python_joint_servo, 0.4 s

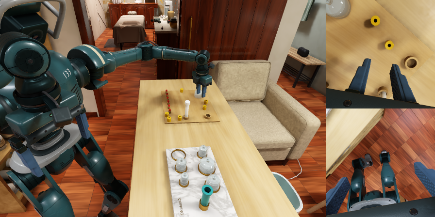R joints 124 42 -88 114 -57 101 -104, 341 -142 331, 0 0 -100, 0 -100 0, 110. L joints 73 81 -72 75 83 -87 51, 419 608 115, 5 9 -99, 85 -53 -1, 34. Torso joints 419. Base. Camera 667 -290 637, -39 72 -57, 88 48 0
right.servo_j([2.159, 0.732, -1.543, 1.989, -0.992, 1.761, -1.820])
right.gripper.move(0.110)
left.servo_j([1.279, 1.420, -1.264, 1.302, 1.442, -1.519, 0.886])
left.gripper.move(0.034)
torso.move(0.419)
base.move(0.000, 0.000, 0.000)

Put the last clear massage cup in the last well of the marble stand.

right.servo_j([2.159, 0.732, -1.544, 1.988, -0.992, 1.761, -1.820])
left.servo_j([1.243, 1.436, -1.241, 1.024, 1.449, -1.462, 0.645])
